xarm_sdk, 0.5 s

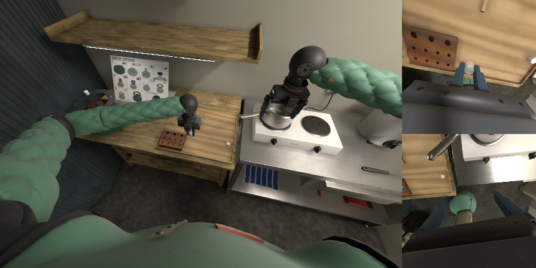R 586 -260 1124, 0 0 -100, 0 -100 0, 110. L 624 105 906, 0 0 -100, -14 -99 0, 21. Base. Camera 137 5 1556, 60 6 -80, 9 -100 0
right.set_servo_cartesian([586.2, -259.9, 1124.2, -180.0, 0.1, 0.0])
right.set_gripper_position(850)
left.set_servo_cartesian([623.8, 105.1, 906.3, 180.0, -0.1, -8.0])
left.set_gripper_position(161)
base.move(0.0, 0.0, 0.0)

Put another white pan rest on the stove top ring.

right.set_servo_cartesian([586.1, -259.6, 1124.3, -180.0, 0.1, 0.0])
left.set_servo_cartesian([633.3, 230.1, 943.0, 180.2, 0.0, -7.9])
left.set_gripper_position(0)
base.move(0.0, 0.1, 0.0)
